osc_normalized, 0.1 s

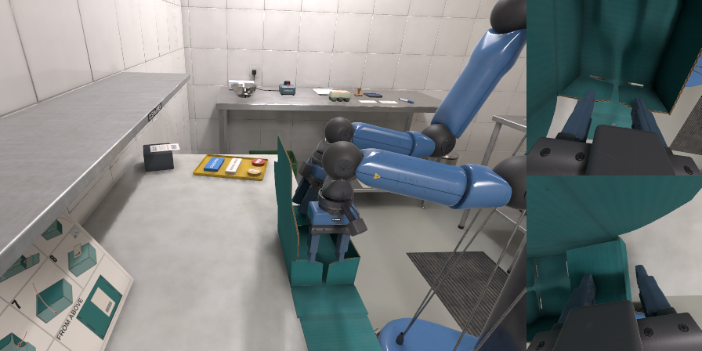R 617 -122 944, 41 14 -90, 6 -99 -12, 58. L 605 88 941, 2 0 -100, -100 1 -2, 53. Base. Camera 808 614 1387, -10 -90 -43, -99 10 3

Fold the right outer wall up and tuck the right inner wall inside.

[-0.001, -0.020, -0.034, -0.054, 0.010, -0.026, -0.24, 0.000, 0.000, 0.000, 0.000, 0.000, 0.000, -0.16, 0.000, 0.000, 0.000]
